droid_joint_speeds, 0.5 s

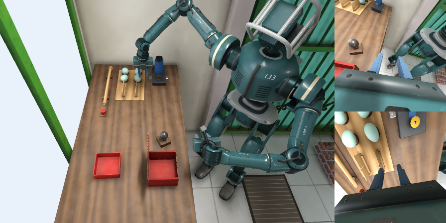R joints 13 118 -48 101 116 -55 -58, 276 -581 962, 0 0 -100, -72 69 0, 36. L joints 74 20 -79 74 -50 84 -81, 411 -34 1003, -59 -59 -56, -74 67 7, 40. Torso joints 428. Base. Camera 1012 258 1878, -51 -43 -74, -69 72 5

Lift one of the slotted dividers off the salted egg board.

[0.00, 0.00, -0.01, -0.01, 0.01, 0.00, -0.01, 0.68, -0.37, 0.09, 0.17, 0.03, 0.38, -0.40, 0.35, 0.64, 0.000, 0.000, 0.000, 0.000]
